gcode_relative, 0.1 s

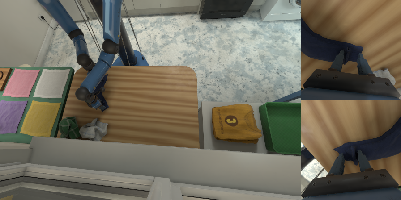R 375 -32 164, 1 0 -100, 97 -24 1, 42. L 593 17 164, 0 0 -100, 78 62 0, 42. Base. Camera 828 481 1028, -31 -13 -94, -7 99 -12

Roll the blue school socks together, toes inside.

T1 G91 G1 X-0.2 Y0.1 Z4.5 A0.2 B-0.9 C0.0 S42.2
T2 G91 G1 X0.3 Y-0.4 Z4.8
